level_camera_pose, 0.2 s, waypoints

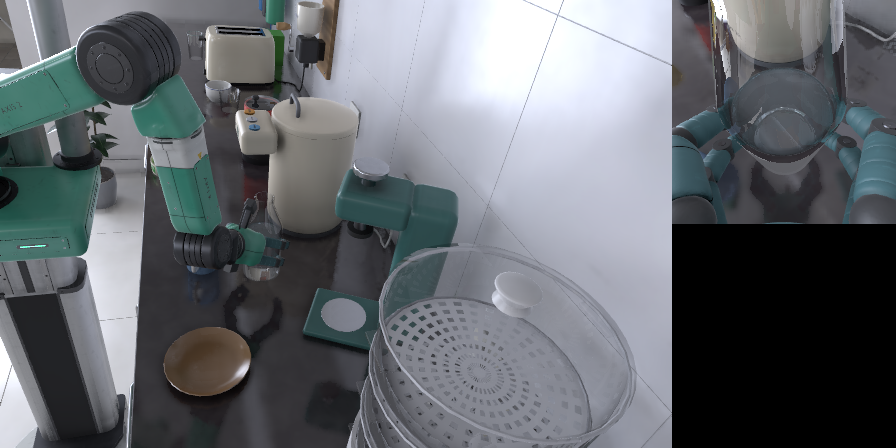R -77 662 816, 31 57 77, 93 0 -37, 69, tips 18 -43 146, 18 42 146, -18 42 146, -18 -43 146. Camera 1622, 7 58 81, 99 -12 0
R481665454531557577593500463069t500500500i500500500m500500500r500500500

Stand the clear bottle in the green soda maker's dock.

R481665454531557576593499463055t500516498i500474495m500473495r500527495
